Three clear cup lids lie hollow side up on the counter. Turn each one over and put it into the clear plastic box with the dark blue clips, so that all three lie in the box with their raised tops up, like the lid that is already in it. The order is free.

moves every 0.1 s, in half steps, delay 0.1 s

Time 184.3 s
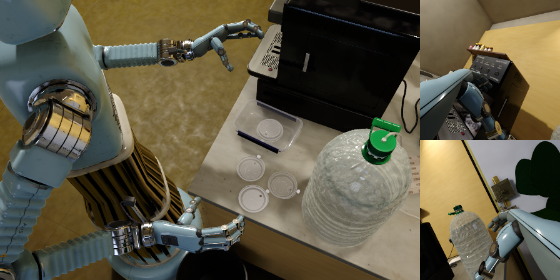C559 R489728334558533574581473448108t516523626i525655627m507655627r489656622l472656603e379685290 L511718456570524433430539441108t516477626i525345627m507345627r489344622l472344603e379721460

hold
Ri499500500m500498500
Ri497500500m499478502r500488503l500497502
Ri494500500m498444492r499453501l502470515
Ri493500500m500429471r500422477l507429508
Ri495500500m502444455r502428450l509415471
Rr502461454l504445448
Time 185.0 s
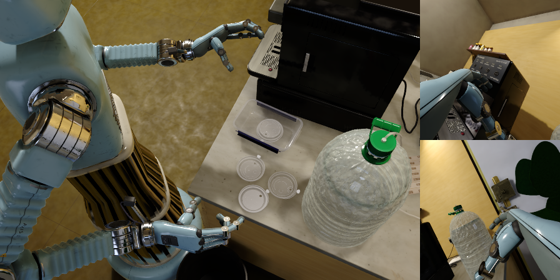C559 R489728334558533574581473448078t516522627i517655627m506578598r489574598l478579608e379685290 L511718456570524433430539441108t516477626i525345627m507345627r489344622l472344603e379721460

Rr501490479l501481460
Rm500498495r501499497l500499482
Rm500499498r501499497l501499493
Rr500499497l501500496
Rr500499497l501500498
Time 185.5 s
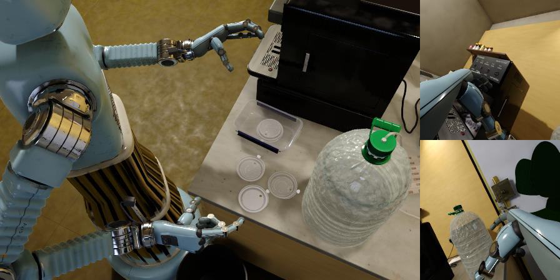C559 R489728334558533574581473448072t516523626i516655627m507569582r491563574l479561564e379685290 L511718456570524433430539441108t516477626i525345627m507345627r489344622l472344603e379721460

Rr500500498
Lr500512503l500503502
Lr499548501l502530515
Li501500500r500578477l507571508
Lr502572450l508585471
Lr502538454l504555448
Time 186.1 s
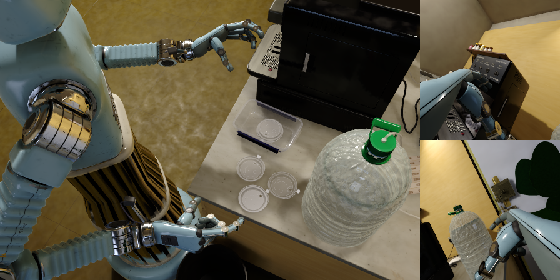C559 R489728334558533574581473448073t516523626i516655627m507569581r491563573l479561563e379685290 L511718456570524433430539441108t516477626i525345627m507345627r488399620l475383619e379721460

Ll501519460
Lr501501496l500502482
Lr500501497
Ll501499496
Ll501500498
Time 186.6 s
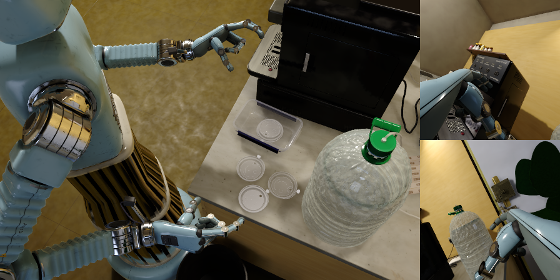C559 R489728334558533574581473448073t516523626i516655627m507569581r491563573l479561563e379685290 L511718456570524433430539441108t516477626i526345627m507345627r490437574l479440565e379721460

R514498517494498504500 Lr500500499l501500498
R536494547483492508500 Ll501500499
R541492556481490509500
R531494543484492506500
R524496530487494505500
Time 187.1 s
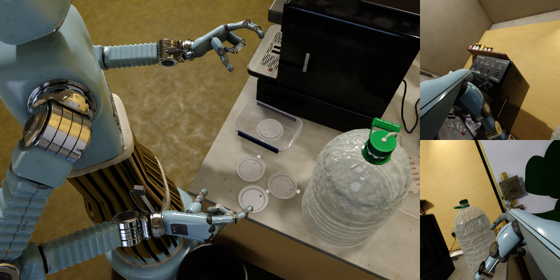C559 R494728342553543573585472455073t516523626i516655627m507569581r491563573l479561563e378691296 L511718456570524433430539441108t516477626i526345627m507345627r490437572l479439563e379721460

R523498528489496506500
R522492530490496502500e490540566
R522490534488494501500e532514483
R531498543480492504500e588496406
R542506552470488508500e629494389
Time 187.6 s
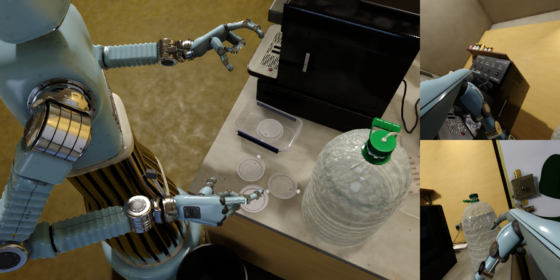C559 R501726351548552571588470462073t516523626i516655627m507569581r491563573l479561563e378700306 L511718456570524433430539440108t516477626i526345627m507345627r490437572l479439563e379721460

R540512553465486509500e631496418
R533514550463484503500
R526514540464484501500
R524516530465484500500
R521518527466484498500
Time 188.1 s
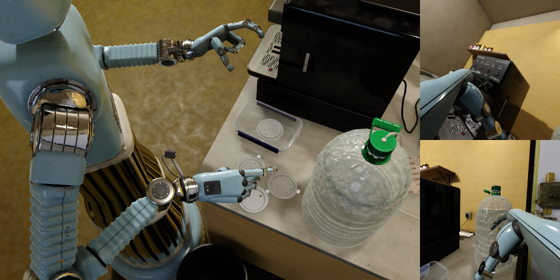C559 R510731364536576555593465486073t516523626i516655627m507569581r491563573l479561563e414699286 L511718456570524433430539440108t516477626i526345627m507345627r490437572l479439563e379721460

R517520525465484495500
R512520523465484495500
R512522518467484496500
R509524515468484494500
R505526513468484494500
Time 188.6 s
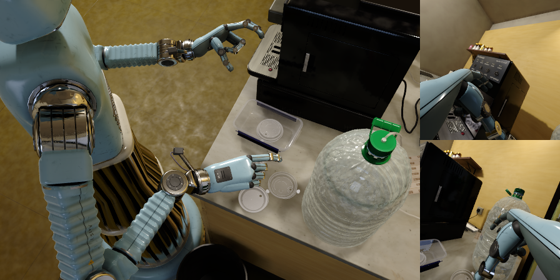C559 R514737369533588535592461510073t516523626i516655627m507569581r491563573l479561563e427698285 L511718456570524433430539441108t516477626i526345627m507345627r490437572l479439563e379721460

R504528511467484492500
R502528510467484492500
R501530507468484492500e523500504
R500530504468484492500
R497530503468484492500
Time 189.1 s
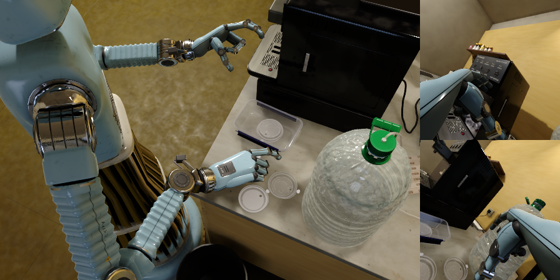C559 R516745371537592511585462536073t516523626i516655627m507569581r491563573l479561563e436697285 L511718456570524433430539441108t516477626i526345627m507345627r490437572l479439563e379721460

R497530503467484490500
R496534500467484490500
R496534500469484491500
R495534498469484491500e509502504
R495534498469482491500e502506505
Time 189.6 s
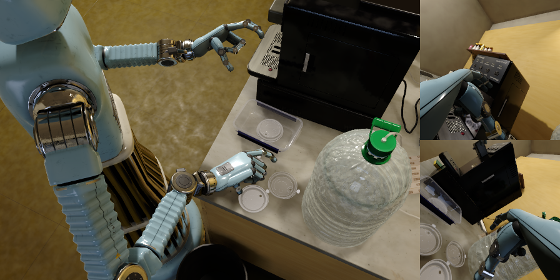C559 R515754370545588489575469559073t516523626i516655627m507569581r491563573l479561563e441697286 L511718456570524433430539441108t516477626i526345627m507345627r490437572l479439563e379721460

R493536497469482491500
R491536496467484490500
R491534496467484490500
R493534497471484491500
R495530496475486493500
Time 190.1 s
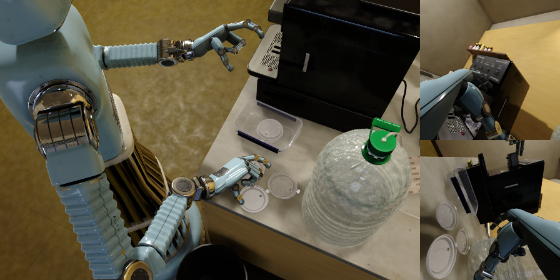C559 R514763368557577472561483578073t516523626i516655627m507569581r491563573l479561563e443699288 L511718456570524433430539441108t516477626i526345627m507345627r490437572l479439563e379721460

R495524496478488495500
R495518498483492494500
R496514498488494497500
R498508499494496499500
hold
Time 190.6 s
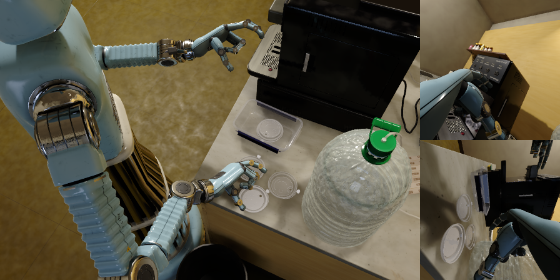C559 R513769367565567464552496585073t516523626i516655627m507569581r491563573l479561563e445699289 L511718456570524433430539441108t516477626i526345627m507345627r490437572l479439563e379721460

R500500500
hold
R500502500
R499526502
R497554503
R497564501
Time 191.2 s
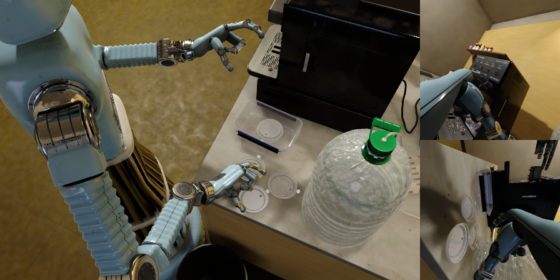C559 R513774367565567464551497586073t516523626i516655627m507569581r491563573l479561563e445700290 L511718456570524433430539441108t516477626i526345627m507345627r490437572l479439563e379721460

R497560501
R499548502
R500536500
R498524499
R498516499
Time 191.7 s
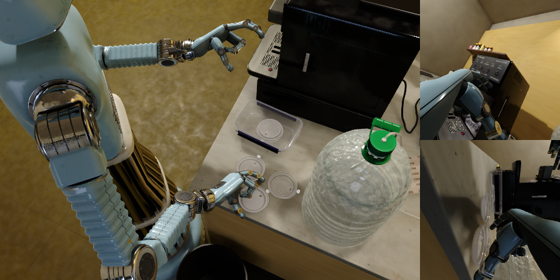C559 R513787367565567464551496586073t516523626i516655627m507569581r491563573l479561563e443708297 L511718456570524433430539441108t516477626i526345627m507345627r490437572l479439563e379721460

R500508500
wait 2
Rt500501500i502500499
Rt500503501i502495502
R500500500i502495502
Rt501505502i503495502
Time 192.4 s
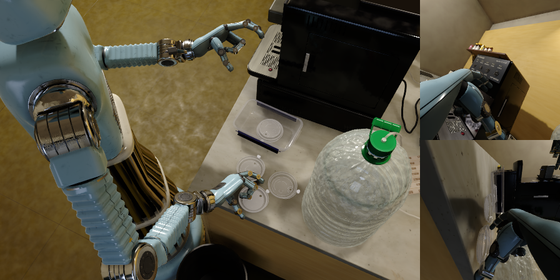C559 R513789367565567464551497586069t516525627i518653628m507569581r491563573l479561563e443709299 L511718456570524433430539441108t516477626i526345627m507345627r490437572l479439563e379721460

Rt501505502i502495502
Rt501507502i502495502
Rt501507501i502495501
Rt501507501i502495501
Rt501507501i502495501
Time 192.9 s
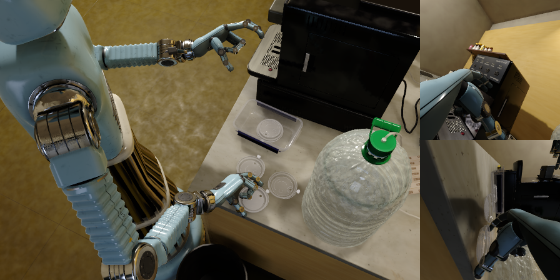C559 R513789367565567464551497586058t517533629i522645631m507569581r491563573l479561563e443709299 L511718456570524433430539441108t516477626i526345627m507345627r490437572l479439563e379721460

Rt501507501i502495501
Rt501507501i502495501
Rt501507500i502495501
L499500497
L499500488499502508500
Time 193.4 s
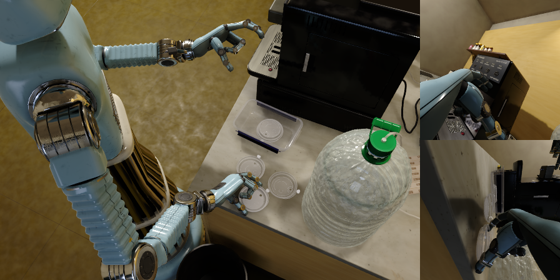C559 R513789367565567464552496586051t518539630i525643631m507569581r491563573l479561563e443708298 L511718455570524433430539441108t516477626i526345627m507345627r490437572l479439563e379721460

R500496500 L498500479497504516500
R501468503504502502500t501505501 L497500472495504520500
R505438504510504502500 L496500465495506522500
R507434510521506507500 L497500463494506524500
R511444516529508513500 L498502466493506525500
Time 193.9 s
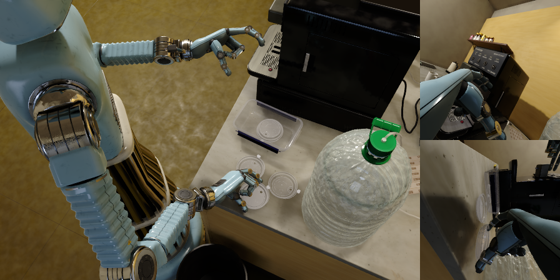C559 R513782368563569465553494585050t519540630i526644631m507569581r491563573l479561563e443706295 L510719449564531430423526442108t516477626i526345627m507345627r490437572l479439563e377719463

R513454519533510515500 L500504467494508524500
R514460522534512513500 L501506468494508524500
R511468520534510513500 L503508469493506525500
R512470518534510513500 L505508469493506525500
R512472516532510512500 L507510470492506523500
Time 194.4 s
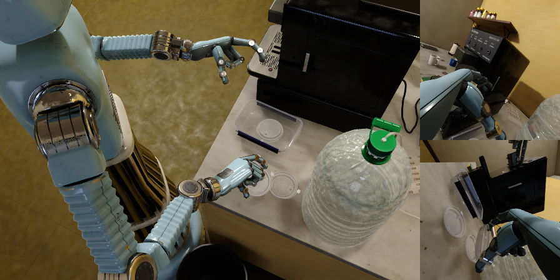C559 R515770374551584483562477575050t519540630i526644631m507569581r491563573l479561563e444703292 L509720440551540424416503446108t516477626i526345627m507345627r490437572l479439563e381718468

R513472519532510512500 L508510473492506523500
R513474519534510513500e486510507 L510512474491506525500e540492522
R512476518534510513500e483512510 L511514474489506524500
R512478518534510513500e484514511 L513516475490506522500
R512478518534510513500e486514511 L515518476490506522500
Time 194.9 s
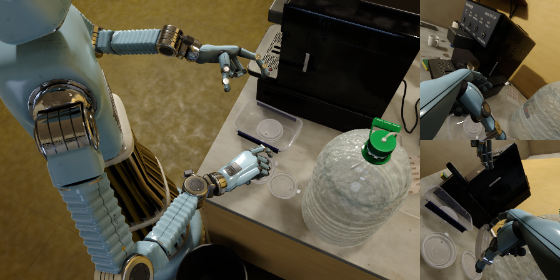C559 R518763380539592507573465559050t519540630i526644631m507569581r491563573l479561563e441704293 L511724432537543418415479451108t516477626i526345627m507345627r490437572l479439563e391717472

R512478518534510513500e485516513 L517518477489506524500
R512478518532510512500e484518517 L517520477489506524500
R510482517531510514500e480520520 L518522480489504524500
R510482517533510515500e479520521 L520520480488504521500
R512482518534512513500e480522524 L522522481488504521500
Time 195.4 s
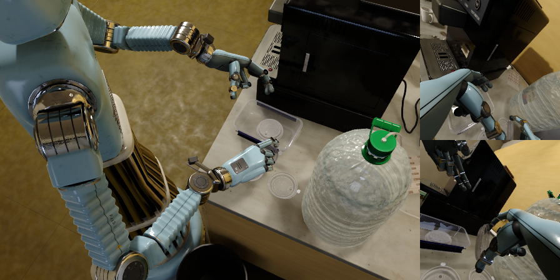C559 R521758386529590532582459539050t519540630i526644631m507569581r491563573l479561563e437708297 L515730425524540412420456458108t516477626i526345627m507345627r490437572l479439563e404715474

R512482518534512513500e481522527 L522524481488504523500
R511482520534510513500e481522529 L523526482488504523500
R510482517534510513500e480522530 L523526482488504521500
R510484517532510512500e478524534 L523526484488504521500
R509484519532510512500e479524537 L524524485488504521500
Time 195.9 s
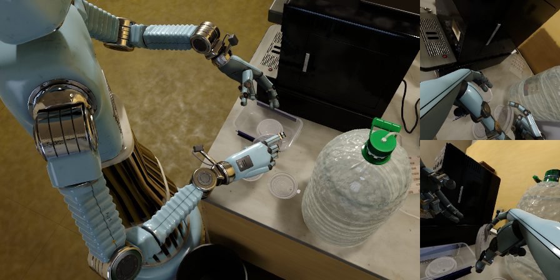C559 R524752393522579558591462518050t519540630i526644631m507569581r491563573l479561563e432714304 L521736419512533406430436468108t516477626i526345627m507345627r490437572l479439563e417713473

R509484519534512513500e481522538 L521524487489502519500
R510486517531510514500e481518538 L518520488491502516500
R508488517526508511500e484516535 L516516489493502515500
R505490513523508508500 L512514492495502511500
R505492509517506506500 L510512493494500508500
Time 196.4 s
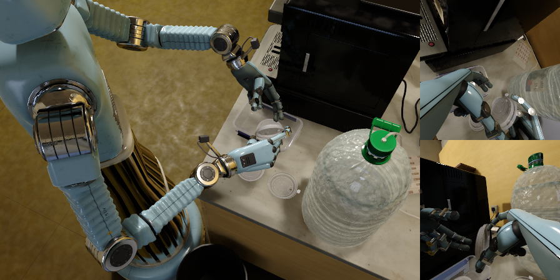C559 R526747398520562576596471499050t519540630i526644631m507569581r491563573l479561563e428719313 L526742415504525403442422478108t516477626i526345627m507345627r490437572l479439563e428710470

R503494508511504505500 L507508494495500506500
R500496504505502502500 L503504497
hold
hold
hold
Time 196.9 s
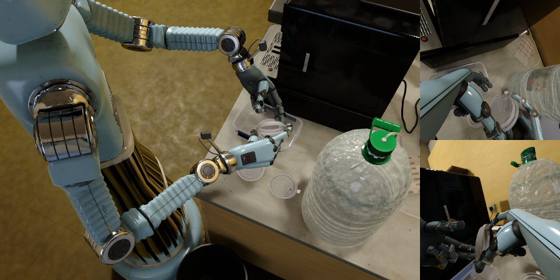C559 R527746400520555581597475493050t519540630i526644631m507569581r491563573l479561563e426721317 L528744414503521402446418481108t516477626i526345627m507345627r490437572l479439563e431709468

L503504479502502501500
L503508460
L502506457
L500506467
L500504480
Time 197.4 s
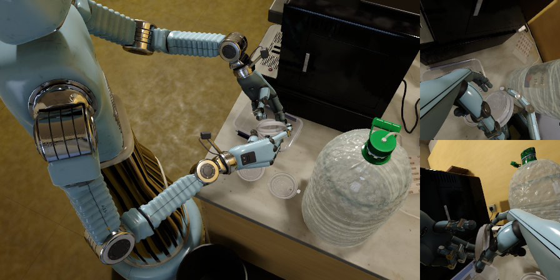C559 R527746400520555581597475493050t519540630i526644631m507569581r491563573l479561563e426721317 L528745408501522403446418481108t516477626i526345627m507345627r490437572l479439563e433710465

L499504487500502500500
hold
L501500498500500500500
L500500500
hold
Lt500497501i499501500m500505501
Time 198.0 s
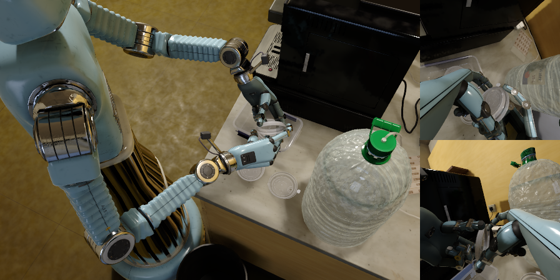C559 R527746400520555581597475493050t519540630i526644631m507569581r491563573l479561563e426721317 L528746404501522403446418481108t516477626i526345627m507345627r490437572l479439563e434710463

Li500505502
R500500500 Lm500505501
Lt501495502i500505502m500505501
Lt501495502m500505501
Lt501493501i500502500m500505501
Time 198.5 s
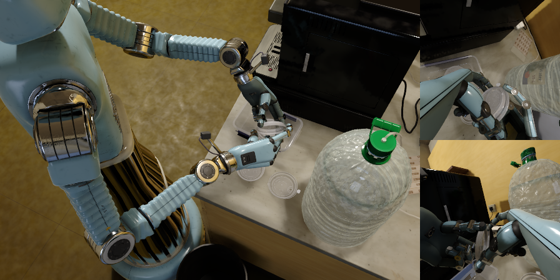C559 R527746400520555581597475493050t519540630i526644631m507569581r491563573l479561563e426721317 L528746404501522403446418481104t517472628i526351630m506352629r490437572l479439563e433710463

Lt501493501m500505501
Lt501493501i500501500m500505501
Lt501493501i500502500m501505501
R500500500 Lt501493501m501505501
Lt501493501
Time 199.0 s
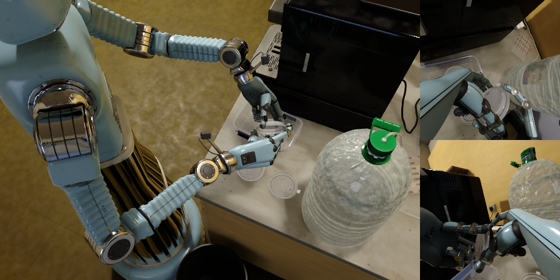C559 R527746400520555581597475493050t519540630i526644631m507569581r491563573l479561563e426721317 L528746404501522403446418481092t518463630i526353629m507357630r490437572l479439563e433710463

Li500502500
hold
Rt500503500i500495501
Rt500501500i500498500
Rt500500501i500501500 Li500503501
Rt500498498i500503500
R500500496t500493498i501504501
